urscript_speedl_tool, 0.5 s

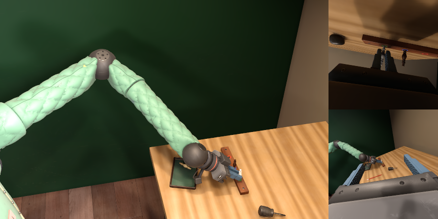R 300 873 558, 12 7 99, 99 4 -12, 110. L 260 1138 1021, 79 61 10, -12 0 99, 12. Camera 1981, -1 63 78, 100 1 0

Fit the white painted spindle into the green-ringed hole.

speedl(in_tool([0.000, 0.000, 0.001, 0.00, 0.00, 0.00]), a=5) # right
rq_move(0) # right
speedl(in_tool([0.002, -0.001, 0.001, 0.00, 0.01, 0.00]), a=5) # left
rq_move(255) # left
